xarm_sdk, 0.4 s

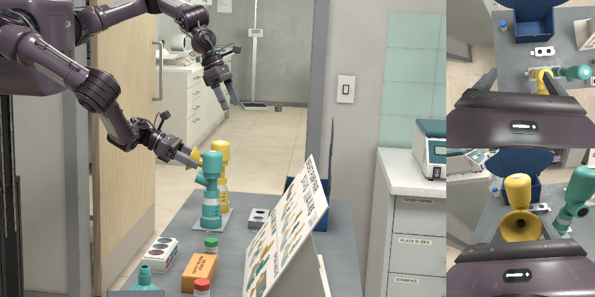R 534 60 1017, 92 2 -40, 2 -100 -1, 78. L 616 153 1183, 44 -6 -89, -14 -99 0, 100. Base. Camera 920 -1736 1471, -16 96 -22, 98 17 3
right.set_servo_cartesian([534.4, 59.5, 1017.2, -178.1, -66.6, -0.6])
right.set_gripper_position(607)
left.set_servo_cartesian([616.0, 152.8, 1182.6, -179.8, -26.5, -8.2])
left.set_gripper_position(770)
base.move(0.0, 0.0, 0.0)

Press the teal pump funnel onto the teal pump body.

right.set_servo_cartesian([533.7, 59.4, 1017.4, -178.6, -66.5, -0.2])
right.set_gripper_position(800)
left.set_servo_cartesian([616.0, 152.9, 1182.6, -179.7, -26.4, -8.2])
